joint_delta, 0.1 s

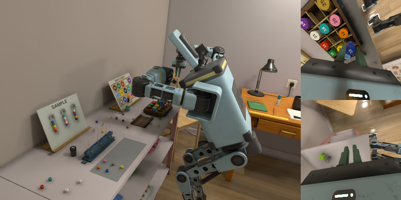R joints 38 113 7 121 115 -88 122, 380 -424 182, 0 -1 -100, -100 2 -1, 13. L joints 127 10 -84 115 -85 94 -29, 360 -23 94, 0 0 -100, -72 70 0, 28. Torso joints 302. Base. Camera -43 1348 677, 32 -87 -38, -92 -37 8

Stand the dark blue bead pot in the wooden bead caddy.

R501499499500500500500500 L495498496498492494492494 B500500500
